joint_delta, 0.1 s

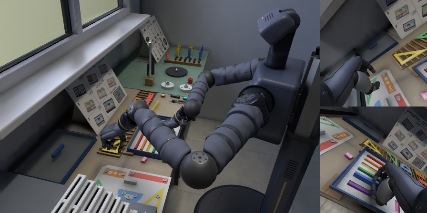R joints 66 0 -94 102 27 -84 92, 420 171 14, 1 13 -99, 97 26 4, 0, tips 18 35 106, 19 56 108, 7 45 64, -10 41 58, -22 41 52. L joints 61 84 -61 116 59 -67 52, 500 420 132, 0 0 -100, -96 -27 0, 16, tips 15 -25 124, 15 -69 125, 6 -43 74, -10 -40 66, -21 -39 59. Torso joints 555. Base. Camera -28 1054 816, 40 -75 -52, -87 -49 3

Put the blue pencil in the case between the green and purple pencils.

R493503494499487507504499t500503498i501496498m500500500r500500500l501500500 L500500500500500500500499t500500500i500500500m500500500r500500500l500500500
